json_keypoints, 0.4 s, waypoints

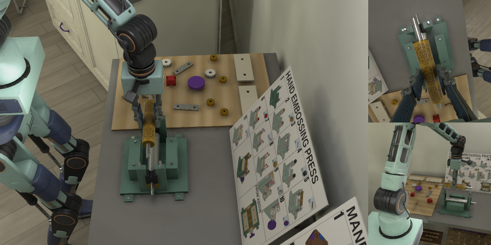R 466 -209 187, 0 1 -100, -100 0 0, 31. Base. Camera 575 -966 1046, -1 65 -76, 100 -2 -3
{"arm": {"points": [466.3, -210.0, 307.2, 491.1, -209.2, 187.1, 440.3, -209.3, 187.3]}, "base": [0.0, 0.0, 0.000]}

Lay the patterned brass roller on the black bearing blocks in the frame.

{"arm": {"points": [467.5, -228.7, 259.7, 487.1, -228.8, 139.7, 447.6, -228.8, 139.7]}, "base": [0.0, 0.2, 0.000]}
